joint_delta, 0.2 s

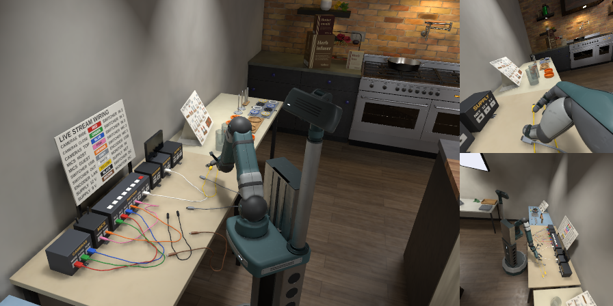R joints 98 36 117 -36 68, 5 -631 981, 47 -68 -56, -83 -56 0, 18, tips 15 23 124, 15 70 125, 6 44 74. Torso joints 647. Base. Camera 652 1078 2043, -36 -80 -48, -92 39 3

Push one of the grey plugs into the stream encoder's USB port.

R502500500500500501t500500500i500500500m500500500 B528499455
